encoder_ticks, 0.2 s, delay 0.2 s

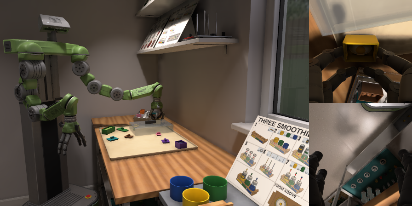R joints 6 -35 67 81 118 150 23, 400 -229 37, 0 0 -100, 0 100 0, 126, tips 18 -74 147, 18 74 147, -18 74 147, -18 -74 147. L joints 33 33 25 45 122 131 131, 528 536 52, -10 14 -98, -83 -55 1, 50, tips 19 33 147, 18 -34 147, -18 -14 142, -18 13 142. Torso joints 635. Base. Camera 1369 -1128 480, -45 88 -16, 89 46 -1
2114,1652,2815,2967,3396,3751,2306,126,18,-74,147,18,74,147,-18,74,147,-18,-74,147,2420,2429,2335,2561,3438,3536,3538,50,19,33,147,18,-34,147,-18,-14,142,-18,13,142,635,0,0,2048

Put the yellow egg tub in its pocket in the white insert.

2113,1651,2816,2968,3396,3751,2306,126,18,-74,147,18,74,147,-18,74,147,-18,-74,147,2458,2342,2513,2565,3313,3698,3343,37,19,28,146,18,-26,146,-18,-26,146,-18,27,146,635,0,0,2048
